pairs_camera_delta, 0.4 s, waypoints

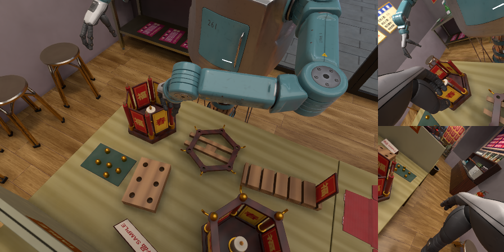R -346 -342 827, -3 60 80, -66 59 -47, 96, tips 15 -12 123, 24 105 124, 6 106 125. L -58 -53 667, -3 61 79, 56 67 -50, 19, tips 15 -30 124, 24 -64 125, 6 -64 126. Base. Camera 1500, 3 -60 -80

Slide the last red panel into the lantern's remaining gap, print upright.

R: position x=+0 y=+0 z=+0 rotation rx=+0.1 ry=+0.0 rz=+0.0 index index_x=+0 index_y=+0 index_z=+0 middle middle_x=+0 middle_y=+0 middle_z=+0 | L: position x=+121 y=+78 z=-44 rotation rx=+0.7 ry=-6.1 rz=-8.2 grip=+1 thumb thumb_x=+0 thumb_y=+1 thumb_z=+0 index index_x=+0 index_y=+0 index_z=+0 middle middle_x=+0 middle_y=-1 middle_z=-1
